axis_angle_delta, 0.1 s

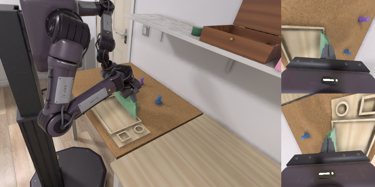R 386 -141 159, 40 5 -92, -91 -11 -40, 2. L 359 77 158, 40 5 -91, 91 12 40, 2. Base. Camera -13 -805 709, 46 70 -54, 87 -48 11

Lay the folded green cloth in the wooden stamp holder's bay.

right position: -2.8 -0.5 -2.9; rotation: 0.44 -0.90 -0.03 0.5; gripper: 0.0
left position: -2.9 -0.6 -2.9; rotation: -0.13 -0.65 -0.75 0.1; gripper: 0.0
base: 0.0 0.0 0.0
